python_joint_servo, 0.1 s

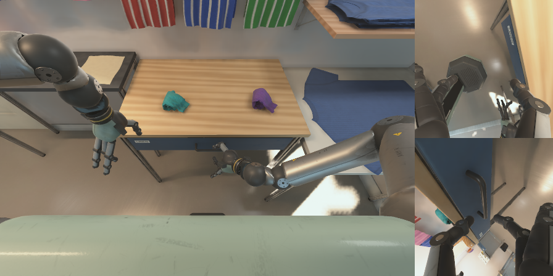R joints 71 42 -135 124 34 -44 -91, 443 -34 757, 62 52 -59, -68 0 -73, 35, tips 0 -28 145, 23 100 132, 0 25 146, -23 103 129. L joints 124 58 -122 134 -77 12 -46, 391 277 926, -1 0 -100, 89 -46 -1, 99, tips 0 59 145, 23 -103 129, 0 -57 147, -23 -103 129. Torso joints 677. Base. Head 0 57. Camera 124 1 1390, 54 0 -84, 0 -100 0
right.servo_j([1.234, 0.727, -2.362, 2.164, 0.592, -0.763, -1.587])
right.gripper.move(0.035)
right.move_thumb(0.000, -0.028, 0.145)
right.move_index(0.023, 0.100, 0.132)
right.move_middle(0.000, 0.025, 0.146)
right.move_ring(-0.023, 0.103, 0.129)
left.servo_j([2.169, 1.010, -2.130, 2.332, -1.341, 0.201, -0.794])
left.gripper.move(0.099)
left.move_thumb(0.000, 0.059, 0.145)
left.move_index(0.023, -0.103, 0.129)
left.move_middle(0.000, -0.057, 0.147)
left.move_ring(-0.023, -0.103, 0.129)
torso.move(0.677)
base.move(0.000, 0.000, 0.000)
head.move(0.001, 1.002)

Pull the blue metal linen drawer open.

right.servo_j([1.203, 0.723, -2.326, 2.129, 0.577, -0.742, -1.587])
right.gripper.move(0.031)
right.move_thumb(0.000, -0.025, 0.145)
right.move_index(0.023, 0.102, 0.129)
right.move_middle(0.000, 0.023, 0.146)
left.servo_j([2.168, 1.010, -2.131, 2.331, -1.340, 0.200, -0.795])
left.move_thumb(0.000, 0.060, 0.145)
head.move(0.001, 1.000)
